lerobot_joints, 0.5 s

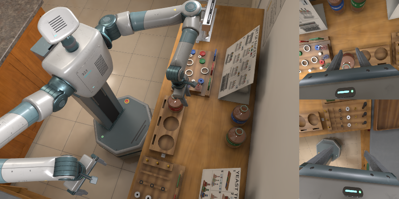R joints -10 122 12 124 117 -73 36, 427 -431 382, 0 0 -100, 0 -100 0, 128. L joints 95 37 -102 119 -104 82 -82, 572 164 216, 22 6 -97, 24 -97 0, 54. Torso joints 745. Base. Camera 819 -334 1345, -34 31 -89, 84 52 -14
{"right_j1.pos": -9.9, "right_j2.pos": 122.4, "right_j3.pos": 11.8, "right_j4.pos": 123.7, "right_j5.pos": 117.4, "right_j6.pos": -73.0, "right_j7.pos": 35.8, "right_grip.pos": 100, "left_j1.pos": 95.2, "left_j2.pos": 37.3, "left_j3.pos": -102.0, "left_j4.pos": 119.2, "left_j5.pos": -104.2, "left_j6.pos": 81.8, "left_j7.pos": -82.3, "left_grip.pos": 42, "t1.pos": 745.4, "forward.pos": 0.0, "left.pos": 0.0, "turn_left.pos": 0.0}

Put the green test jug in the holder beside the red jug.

{"right_j1.pos": -9.4, "right_j2.pos": 122.5, "right_j3.pos": 12.0, "right_j4.pos": 123.5, "right_j5.pos": 117.9, "right_j6.pos": -73.5, "right_j7.pos": 35.5, "right_grip.pos": 100, "left_j1.pos": 94.6, "left_j2.pos": 29.2, "left_j3.pos": -102.3, "left_j4.pos": 93.4, "left_j5.pos": -105.1, "left_j6.pos": 75.6, "left_j7.pos": -100.8, "left_grip.pos": 42, "t1.pos": 740.7, "forward.pos": 0.0, "left.pos": 0.2, "turn_left.pos": 0.0}
